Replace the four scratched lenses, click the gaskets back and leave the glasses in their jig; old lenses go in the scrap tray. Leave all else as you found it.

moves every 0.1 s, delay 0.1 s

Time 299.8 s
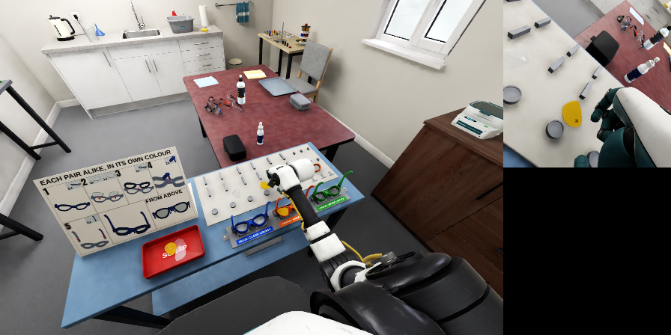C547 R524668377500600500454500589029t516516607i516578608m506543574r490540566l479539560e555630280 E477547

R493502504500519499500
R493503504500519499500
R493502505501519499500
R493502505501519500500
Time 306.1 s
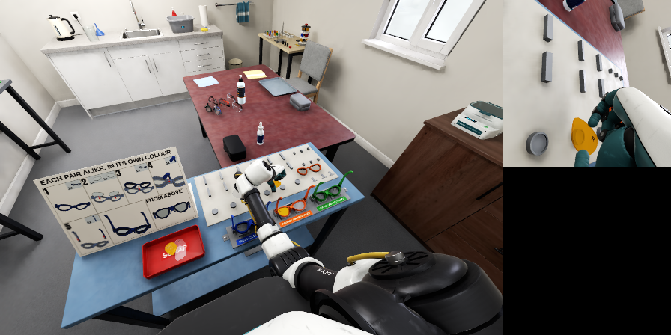C547 R529666378539592493519499598019t517522607i517569608m506544568r490542560l479540555e526630280 E477547

R526486479499481495500
R523491476499481495500
R521496473499481495500
R519501470499481496500
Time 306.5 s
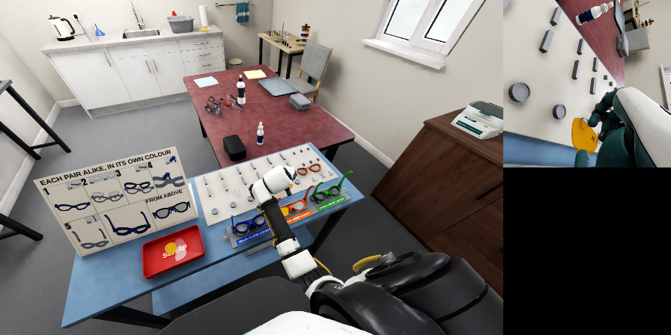C547 R539661370546589504491500600019t517522607i517569608m506544568r490542560l479540555e540635270 E477547

R517505468499481496500
R515509472499481496500
R512514479500482496500
R509516488500485497500
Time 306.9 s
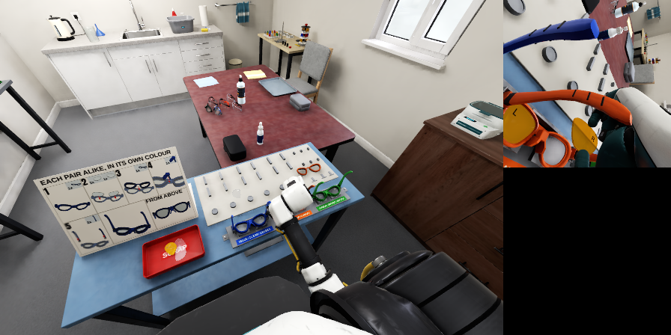C547 R547663359548586516465502594019t517522607i517569608m506544568r490542560l479540555e555635255 E477547

R506516495499489497500
R503511500499494498500
R501506501
R499501500500499500500
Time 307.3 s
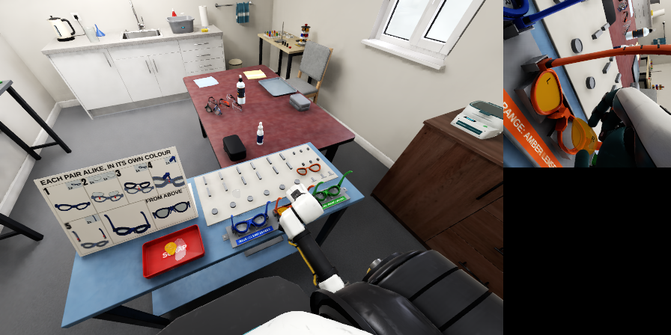C547 R550669356549584523450505587019t517522607i517569608m506544568r490542560l479540555e563633250 E477547

hold
hold
hold
hold
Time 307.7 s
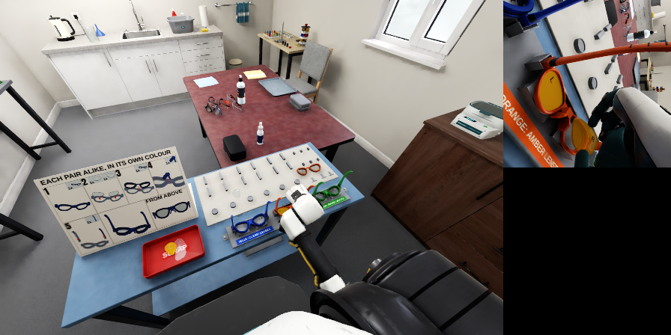C547 R550670356548584524449505586019t517522607i517569608m506544568r490542560l479540555e564633250 E477547

R499499501
R499500502
hold
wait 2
R499502501
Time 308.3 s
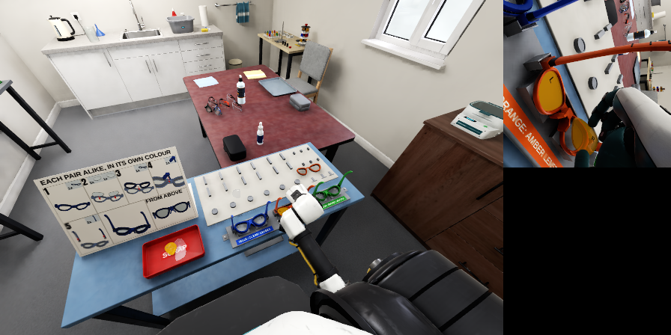C547 R550670357548584524450505586019t517522607i517569608m506544568r490542560l479540555e564633251 E477547

R500506501
hold
R499502500
hold
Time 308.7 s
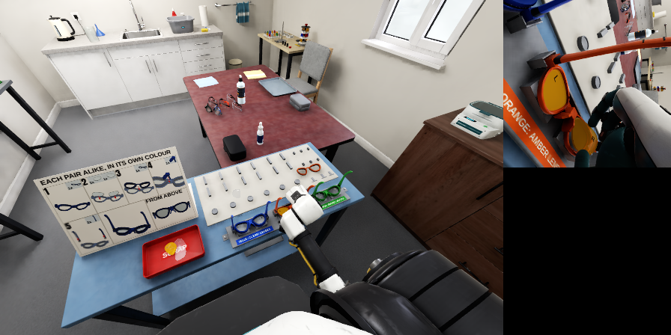C547 R550672357548584524450505586019t517522607i517569608m506544568r490542560l479540555e564633251 E477547

R499499500
hold
R499499500
R500501500501499501500
R500503500
R500504500
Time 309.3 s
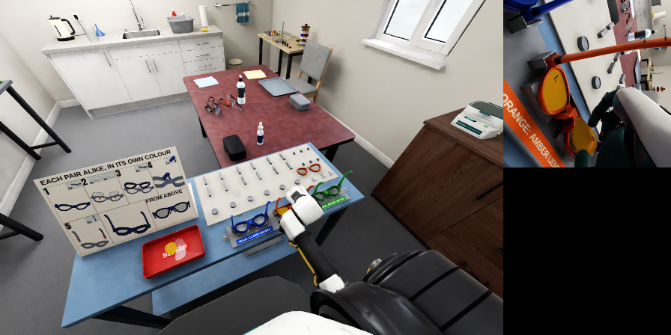C547 R550672357548584524449504586019t517522607i517569608m506544568r490542560l479540555e564633250 E477547

R499503500
R499499500
hold
hold
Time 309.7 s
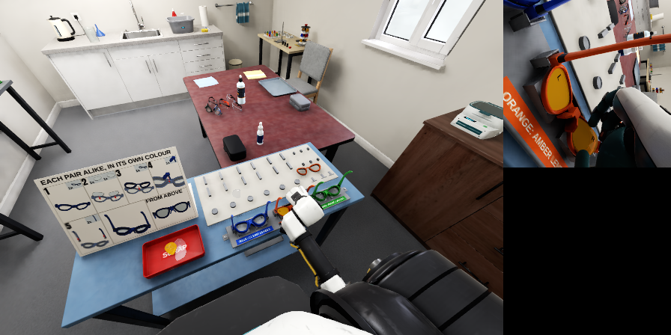C547 R550673358547585525449503586019t517522607i517569608m506544568r490542560l479540555e564633250 E477547

R499499500
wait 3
Rt500501500i500498500
Rt500499500i500501500
Rt500497500i500503500
Rt498495500i500505500
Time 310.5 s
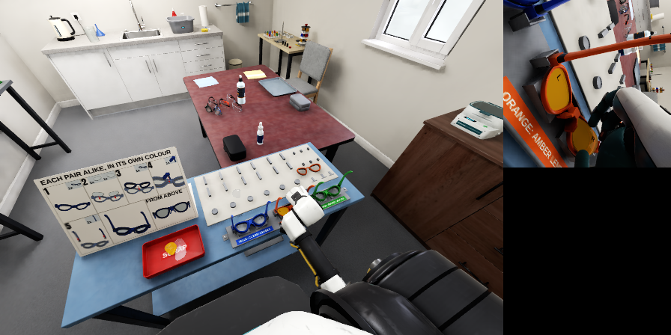C547 R550673357547584525449503586020t517522607i517569608m506544568r490542560l479540555e564633250 E477547

Rt499497500
Rt500499500
hold
Ri499502500m500500501r500500501l500500501
R497498498m500500504r500499503l500500502
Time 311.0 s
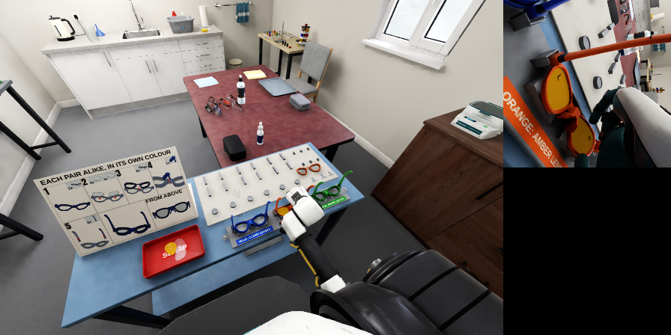C547 R550673357547585525449503586025t516518607i517573608m506544568r490542560l479540555e564633250 E477547

R495497496499501499500t501503499i500497500m500500507r500498506l500499505
R495497496t501513499i501488500r500499505
Rm500500503
Ri502489500
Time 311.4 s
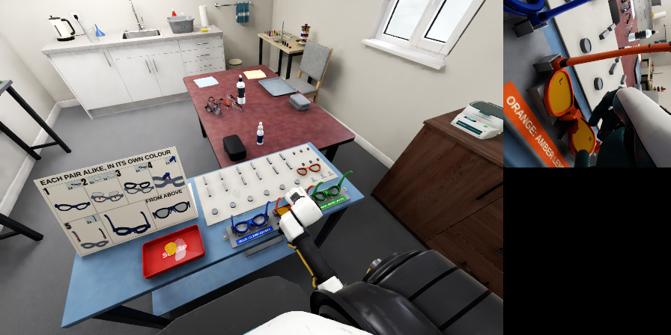C547 R549673356548584524450504586015t517525607i517567608m506544574r490540566l479539559e563633250 E477547

Rt501505500i501495500
Rt500503500i500496500
Rt500503500i500499500
Rt500496499i501496499m500500499r500500499l500500499
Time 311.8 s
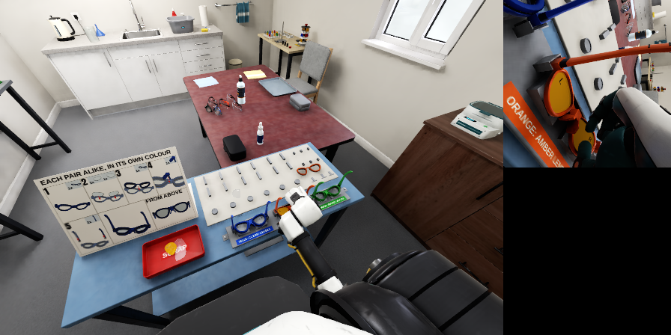C547 R549673356548584524450505586004t518533607i518560608m506543574r490540566l479539560e562633249 E477547

Rt500501500i500499500m500501500r499500500l501500500
Rt500500499i500498499m500500499
Rt500499500i499501500m500500501l500500501
Rt500500499i500499500l499500500
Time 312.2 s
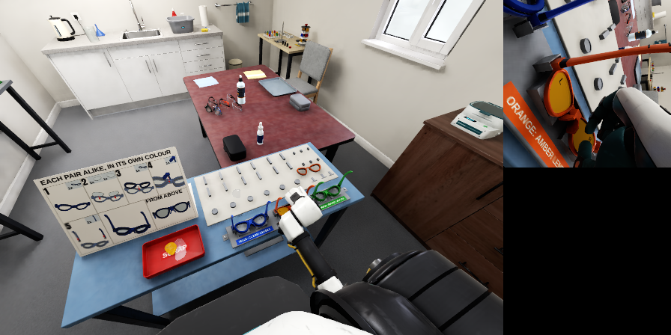C547 R549673356548584524450504586004t517532606i518558608m506544574r489540566l479539560e562633249 E477547

Rt501503499i501497499m500500499r501500498l500500498
R499499500t501507498i501494497m500500497r501500497
Rt500501501i500501500m499500500r501500500l501500500
Rt499500501i499504501m500500501r500500502
Rt499499502m500500502
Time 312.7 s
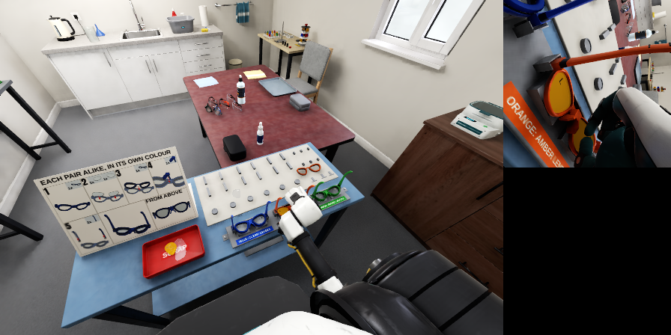C547 R549673356548584524450504586000t518536605i519556606m506543573r491540565l479539559e562633249 E477547

hold
R499499500
R499501500
R500503500
R500504501
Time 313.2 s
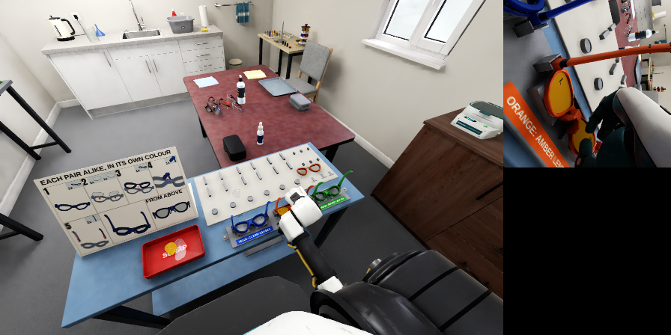C547 R549673356548584524450504586001t517535607i518559607m506543574r490540566l479539559e562633249 E477547

R500505501
R500505501
R500506500i500500501
hold
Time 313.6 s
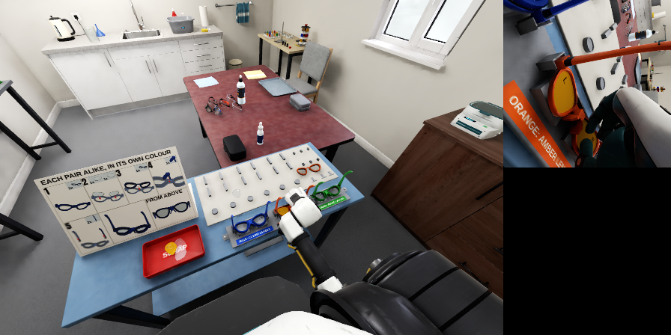C547 R550674357548584524449504586001t517535606i518558607m506543574r490540566l479539559e562633250 E477547

Rt501500500
Ri500501502
hold
Rt501498501i499504503
R500499498
R499491497498500500500i499505503
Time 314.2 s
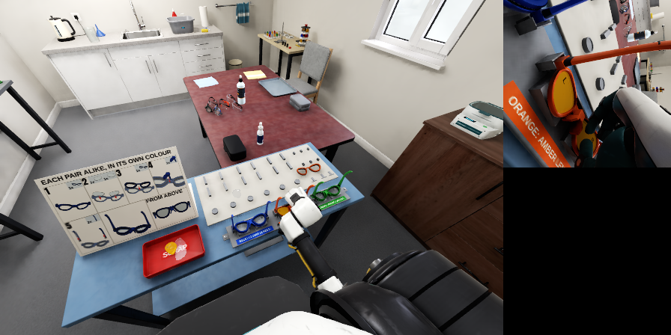C547 R550674357548584525449503586001t517535606i519558607m506543574r490540566l479539559e563633250 E477547

R497483498t501498501
R494478498t500499500i500501500
R494482498i500499499
hold
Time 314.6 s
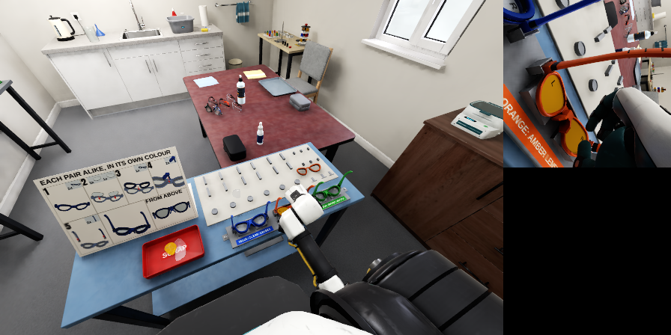C547 R548668356547585524449505586005t518533607i518562609m506543574r490540566l479539559e563633250 E477547

Rt499501500i500499499
hold
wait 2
Rt501495506i499506508m500500507
Rt500481515i499520516m499504524
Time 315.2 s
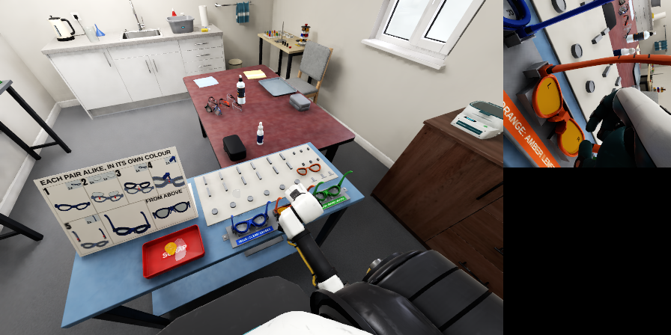C547 R548667356548585523449505586004t517534607i518561608m506543574r490540566l479539559e563633250 E477547

Rt501466517i502535516m498528544
Rt499463510i505535507m499559542
Rt499473502i506523500m500556525
Rt497486498i505510498m502533505
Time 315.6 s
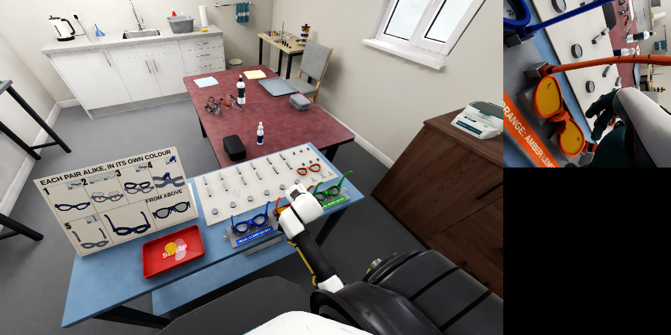C547 R548667356548585523449505586050t518508624i518590626m504557611r490540566l479539559e563633250 E477547

Rm502513499
hold
Rt500502501i500499501m501499500
R499496500499501500500t500517501i500488501m500488500
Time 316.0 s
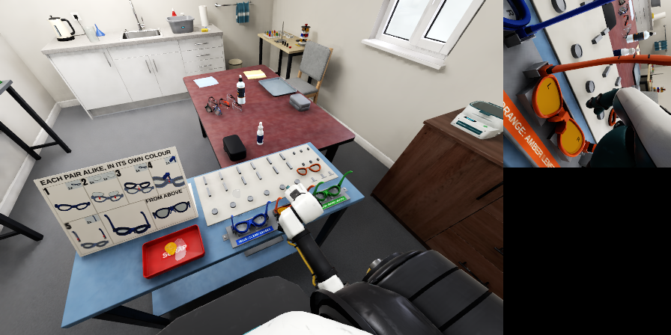C547 R548667356548585523449505586096t515488623i524606624m506606625r490540566l479539559e563633250 E477547

R498493500499501501500t500516501i500487501
R497491502499501503500t500512500i500488500m500488500
R496493505499501504500i500489500m500488500
R495494509499501504500t500502499i500488500m500488500
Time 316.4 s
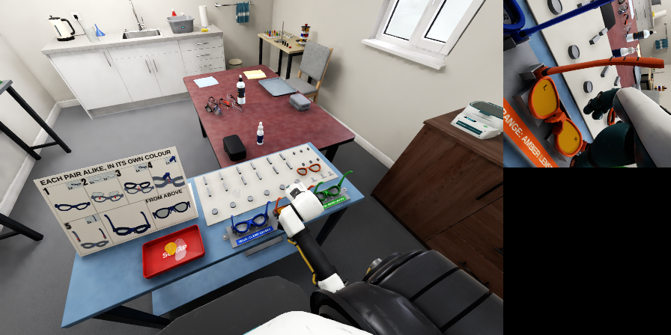C547 R548666356546586522450505587075t515503626i524592625m506593625r490540566l479539559e563633251 E477547

R493496513499501505500t500501498i500488500m500488500
R491496518499502506500t500509500i500488500m500488500
R490496522498502507500t500510500i500488500m500488500
R489496525498503509500t500510500i500488500m500488500
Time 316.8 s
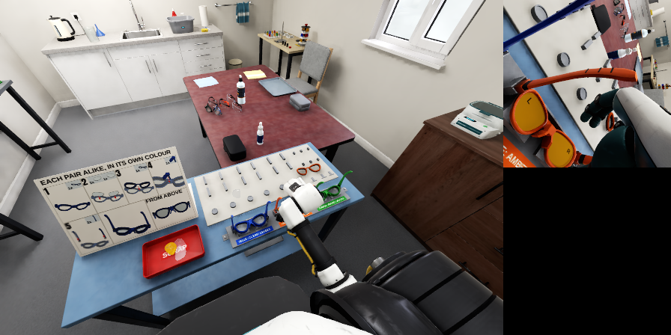C547 R545664361541589520451503587055t515507625i524577626m506578625r490540566l479539559e563633257 E477547

R490496527498503510500t500510500i500494500m500490500
R492496528498503510500t500510500i500494500m500495500
R495496528498503510500t500511500m500497500
R499498527498503510500t500502499m500498499
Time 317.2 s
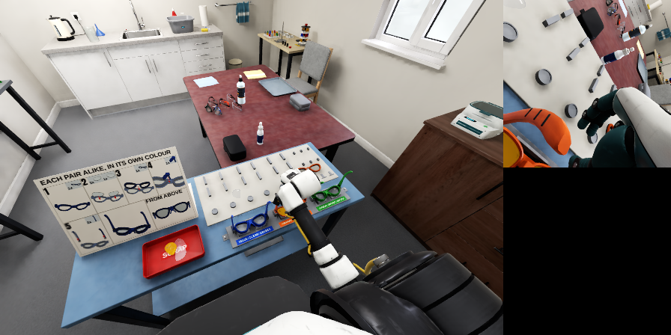C547 R541664371530594515455500589030t515520625i524566626m506565625r490540566l479539559e561632268 E477547

R503499527498503510500t501508498i499495499m500495499r500500498l500500499
R507501526498502510500t500504499i500498499m500499499r500500499l500500501
R511502526498503510500t501511498i499496499m500497499r500500498l500500499
R515503525498503510500t499502501i501502501m500502501r500500501l500500501
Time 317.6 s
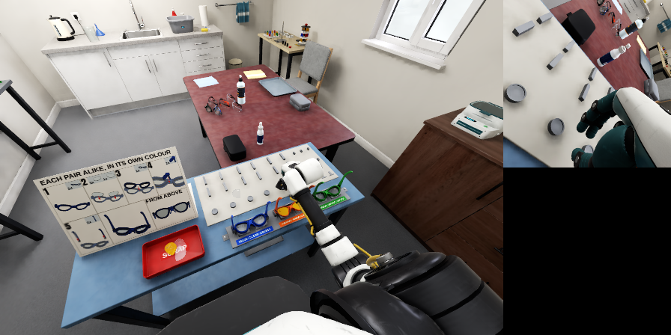C547 R542664382517598511459497591018t516528623i523561625m506561624r490540565l479539559e564628279 E477547

R516503525498503510500t500502500i500499500m500499500r499500500l500500499
R517503525499503509500t500508498i500496499m500496499r500500498l500501498
R518503525499503509500t500498500i500502500m500502500r500500501l501500500
R518504524498503510500m500503501
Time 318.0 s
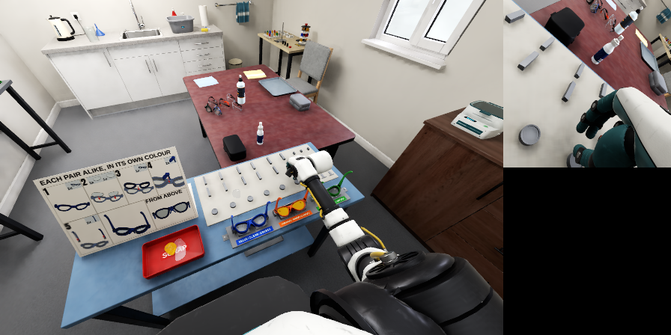C547 R548666392504600507463494593011t516534623i523560625m506560624r490540565l478539559e568623288 E477547

R518503525498503510500t499494502r500500502l500500501
R517504524498503510500l500500501
R516503522499503509500
R514502519499502508500
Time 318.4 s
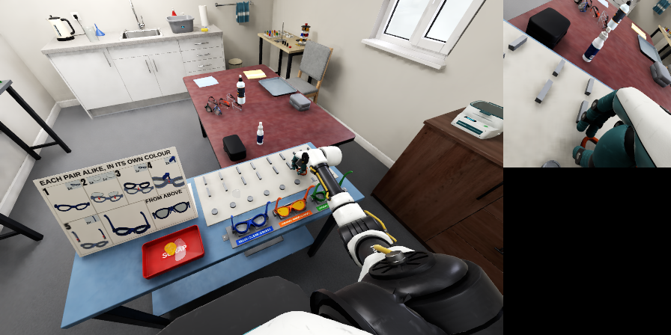C547 R554668402490599504468493594018t515530624i524563625m506563625r490540566l479539559e568616298 E477547

R512501516499502506500
R509500513499502504500
R506500508500501503500
R503499504500501502500
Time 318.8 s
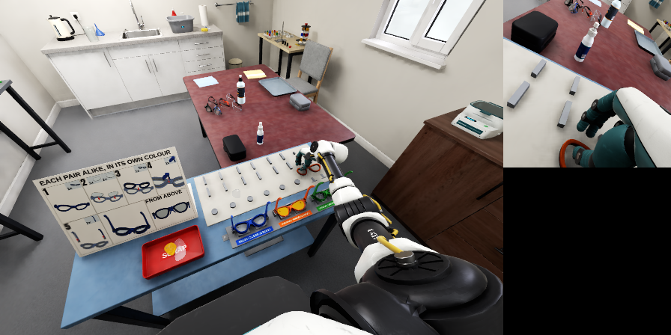C547 R559670410480598503472492596018t515530624i524563625m506563625r490540566l479539560e565609308 E477547

hold
R499498499500500500500
R499498497
hold
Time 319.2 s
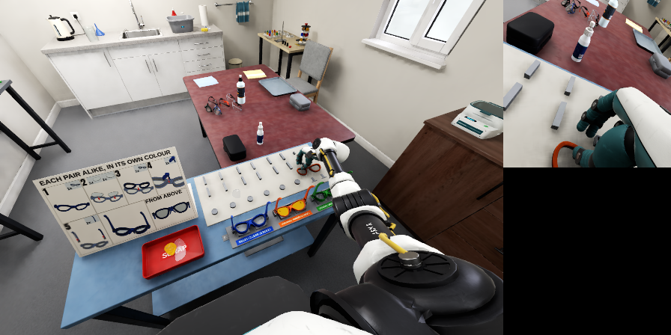C547 R560670411479598502472492596018t515530624i524563625m506563625r490540566l479539560e564607310 E477547

hold
hold
hold
R499497497
R499497496
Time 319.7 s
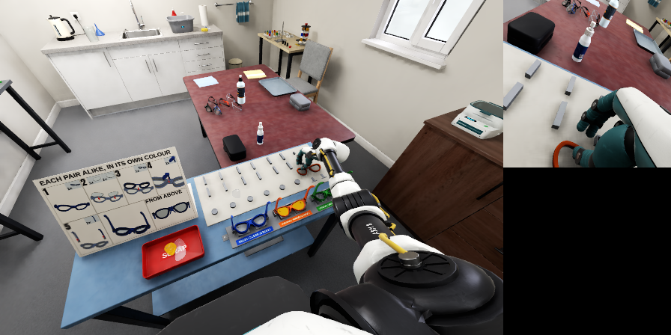C547 R560670411479598502472492596018t515530624i524563625m506563625r490540566l479539560e564607310 E477547

hold
hold
hold
R500501497501501500500
R501506495502501500500
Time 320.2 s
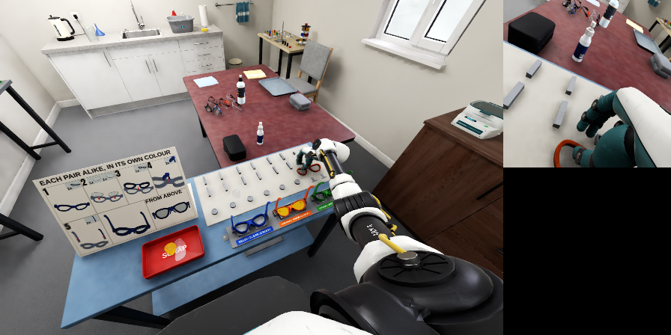C547 R560670410479598502472492596018t515530624i524563625m506563625r490540566l479539560e565608309 E477547

R501508495
R500506497
R499502498501500500500
hold
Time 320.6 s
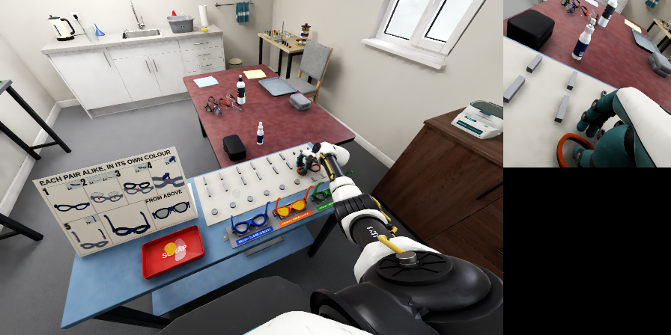C547 R561673410479598504473490596018t515530624i524563625m506563625r490540566l479539560e565609308 E477547

R499498498
hold
hold
Rt500506500i500495500m500495500
hold
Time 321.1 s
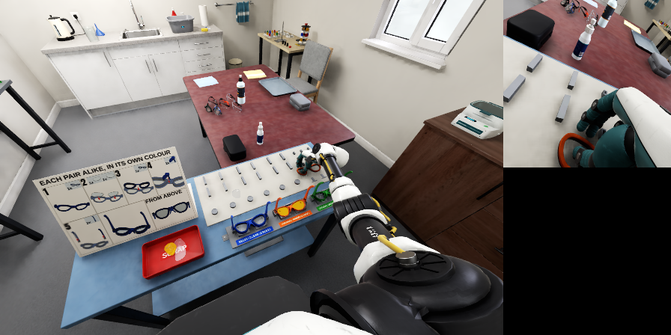C547 R560674410479598505473489596018t515530624i524563625m506563625r490540566l479539560e565609308 E477547

Rt500506500i500495500m500495500
Rt500505500i500495500m500495500
Rt500505500i500495500m500495500
Rt500505500i500495500m500495500
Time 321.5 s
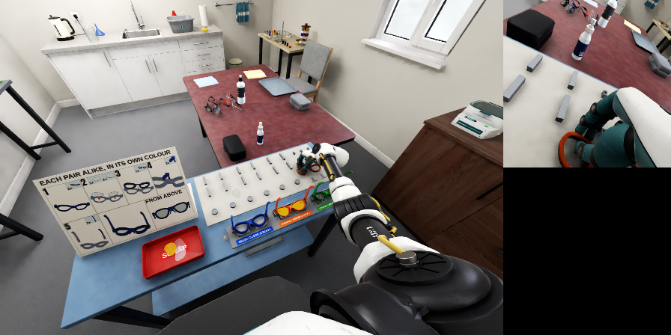C547 R560674410479598505473489596004t515537625i524557626m506556626r490540566l479539560e565609308 E477547

Rt500502499m500499499
Rt501510496i499496498m499496497r500500499l500500499
Rt502519492i498492496m499492495r500500497l500500497
Rt503524489i497490495m499489494l501500497
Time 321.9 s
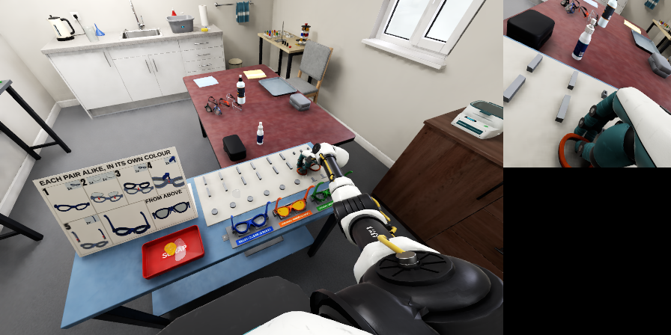C547 R560674410479598505473489596001t515539624i524554626m506555625r490540566l479539559e565609308 E477547

Rt503522491r500500497
Rr500500497l501501497
Ri498489495
Rr500500497l500500498
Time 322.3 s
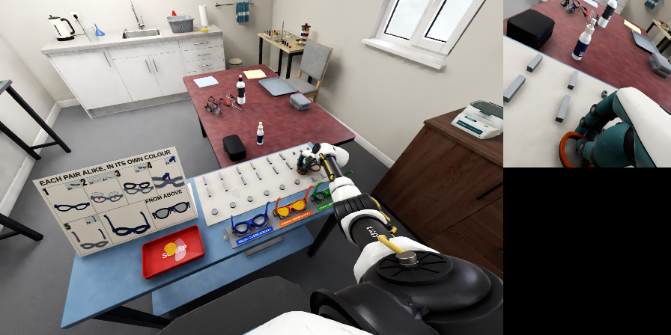C547 R560674410479598505473489596000t515540624i523555625m506555625r490540562l479539556e565609308 E477547

Rr500500497l500500498
R499497498
R498491497r500501497l500501498
R497485494
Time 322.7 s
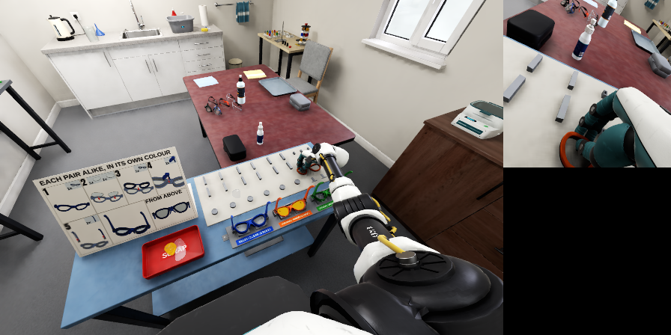C547 R560674410479598505473489596000t515540624i524554625m506555625r490540559l479540553e565609308 E477547

R490484487
R482488478499499500500r499501499l500501499
R473490468
R469490462499499500500
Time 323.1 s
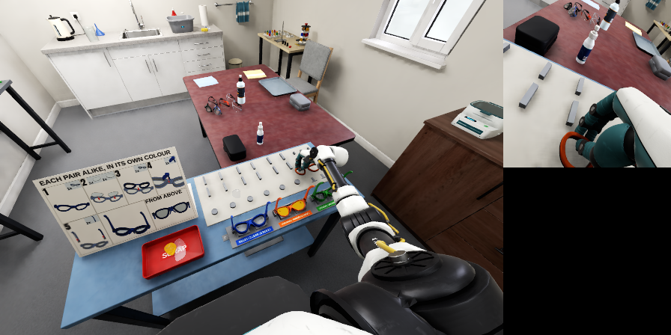C547 R556669404479598504472490596000t515540624i524554625m506555625r490541557l478541552e569613301 E477547

R465491458498499500500r500502499
R464491458
R464491459498499500500
R465491459
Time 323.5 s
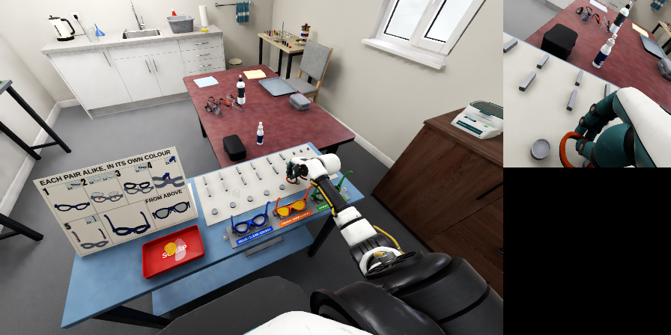C547 R542666388479598502472492596000t515540624i524554625m506555625r490543556l478542551e574621286 E477547

R465491460498498500500
R467492461
R473494469
R479497476499499500500
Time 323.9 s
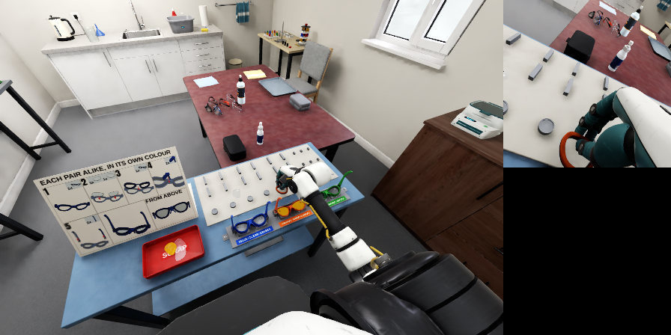C547 R529663372480598501470493595000t515540624i524554625m506555625r490543556l478542551e572627274 E477547

R487503487
R493509494
R497508498
hold
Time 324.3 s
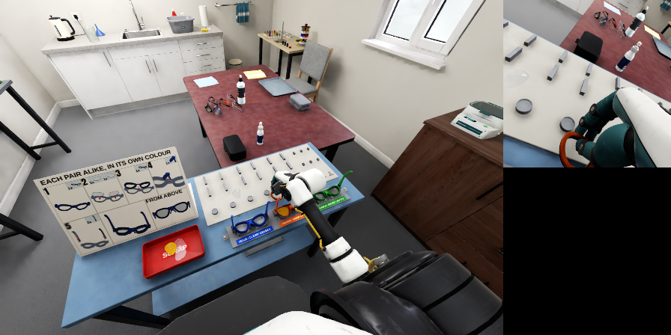C547 R525665367480598500469494595000t515540624i524554625m506555625r490543556l478542551e568630269 E477547

hold
hold
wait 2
R499499502
hold
